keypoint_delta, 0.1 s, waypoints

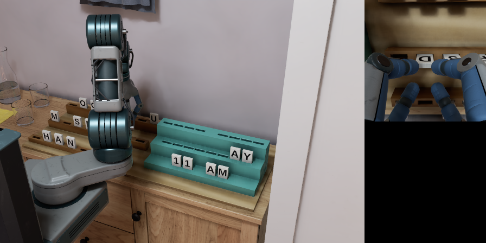R -220 788 1363, 1 100 0, -35 0 94, 33, tips 0 -26 157, 25 0 157, 0 26 157, -26 0 157. Base. Camera 917, -1 51 86, 100 1 0

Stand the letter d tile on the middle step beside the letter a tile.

R501527499501500496497500505t500500500i500500500m500500500r500500499 B501500500
